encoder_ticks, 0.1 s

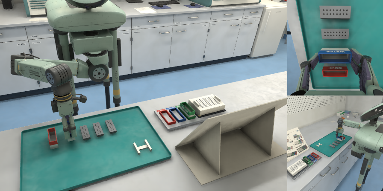R joints 88 104 -71 113 -69 101 -61, 591 -203 958, 0 0 -100, 100 1 0, 84. Torso joints 605. Base. Camera 1384 -217 1600, -77 33 -54, 38 92 3
3054,3228,1244,3338,1258,3202,1356,84,605,0,0,2048

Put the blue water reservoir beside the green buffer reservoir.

3014,3261,1271,3344,1302,3208,1415,71,605,0,0,2048
